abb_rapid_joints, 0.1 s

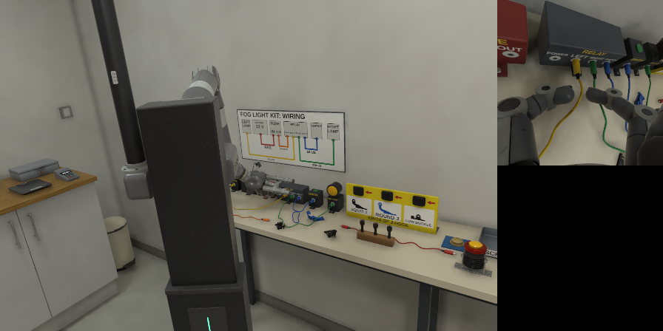R joints -4 72 -6 104 90 -50 63, 569 -217 62, 23 -73 -65, -64 -62 46, 15, tips 0 -20 158, 30 124 158, 0 18 160, -30 124 158. Torso joints 982. Base. Camera -985 -242 733, 95 9 -31, 6 -99 -10
MoveAbsJ [-3.7,72.1,-6.0,104.3,89.7,-50.2,62.7], vmax, fine, tool0;
g_MoveTo 14.7;
Set_thumb [0.0,-20.1,158.0];
Set_index [30.3,123.6,157.6];
Set_middle [0.0,17.9,160.3];
Set_ring [-30.3,124.0,157.6];
Set_torso [982.1];
Set_base [0.0,0.0,0.0];

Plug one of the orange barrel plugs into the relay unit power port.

MoveAbsJ [-2.3,71.2,0.1,101.8,110.7,-57.2,65.4], vmax, fine, tool0;
g_MoveTo 15.0;
Set_thumb [0.0,-19.9,158.1];
Set_middle [0.0,18.6,160.3];
Set_ring [-30.3,124.8,156.8];
Set_base [0.1,0.0,0.0];
